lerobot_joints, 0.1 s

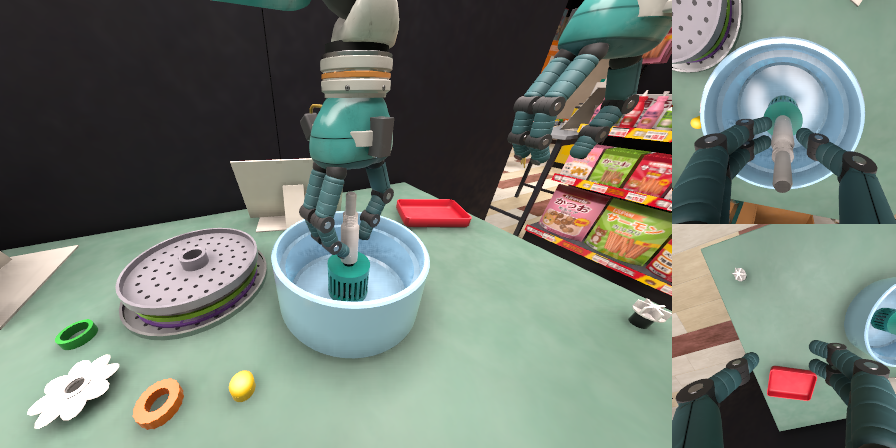R joints 72 87 -49 115 97 -92 -44, 420 -330 195, 0 0 -100, -1 100 0, 55, tips 0 -36 146, 12 35 147, -12 35 147. L joints 97 22 -76 89 -96 87 23, 418 -77 100, 0 -1 -100, 45 -89 1, 26, tips 0 22 145, 12 -21 147, -12 -21 147. Torso joints 458. Base. Head -11 30. Camera 195 -17 249, 85 -16 -50, -19 -98 0
{"right_j1.pos": 72.2, "right_j2.pos": 86.8, "right_j3.pos": -48.9, "right_j4.pos": 114.7, "right_j5.pos": 96.7, "right_j6.pos": -92.1, "right_j7.pos": -43.8, "right_grip.pos": 43, "right_thumb_x.pos": 0.0, "right_thumb_y.pos": -36.4, "right_thumb_z.pos": 145.6, "right_index_x.pos": 11.5, "right_index_y.pos": 35.3, "right_index_z.pos": 146.8, "right_middle_x.pos": -11.5, "right_middle_y.pos": 35.4, "right_middle_z.pos": 146.6, "left_j1.pos": 97.1, "left_j2.pos": 21.8, "left_j3.pos": -75.6, "left_j4.pos": 88.8, "left_j5.pos": -96.2, "left_j6.pos": 86.6, "left_j7.pos": 23.3, "left_grip.pos": 21, "left_thumb_x.pos": 0.0, "left_thumb_y.pos": 22.1, "left_thumb_z.pos": 145.0, "left_index_x.pos": 11.5, "left_index_y.pos": -21.1, "left_index_z.pos": 146.5, "left_middle_x.pos": -11.5, "left_middle_y.pos": -21.4, "left_middle_z.pos": 146.5, "t1.pos": 458.3, "forward.pos": 0.0, "left.pos": 0.0, "turn_left.pos": 0.0, "pan.pos": -10.7, "tilt.pos": 30.1}

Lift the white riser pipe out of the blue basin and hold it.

{"right_j1.pos": 72.2, "right_j2.pos": 86.8, "right_j3.pos": -48.9, "right_j4.pos": 114.7, "right_j5.pos": 96.6, "right_j6.pos": -92.2, "right_j7.pos": -43.8, "right_grip.pos": 44, "right_thumb_x.pos": 0.0, "right_thumb_y.pos": -36.6, "right_thumb_z.pos": 145.6, "right_index_x.pos": 11.5, "right_index_y.pos": 35.7, "right_index_z.pos": 147.0, "right_middle_x.pos": -11.5, "right_middle_y.pos": 35.1, "right_middle_z.pos": 146.6, "left_j1.pos": 97.8, "left_j2.pos": 22.0, "left_j3.pos": -76.5, "left_j4.pos": 89.0, "left_j5.pos": -95.5, "left_j6.pos": 85.7, "left_j7.pos": -3.7, "left_grip.pos": 21, "left_thumb_x.pos": 0.0, "left_thumb_y.pos": 22.5, "left_thumb_z.pos": 145.2, "left_index_x.pos": 11.5, "left_index_y.pos": -21.5, "left_index_z.pos": 146.8, "left_middle_x.pos": -11.5, "left_middle_y.pos": -21.2, "left_middle_z.pos": 146.6, "t1.pos": 458.3, "forward.pos": 0.0, "left.pos": -0.2, "turn_left.pos": 0.0, "pan.pos": -10.5, "tilt.pos": 30.0}
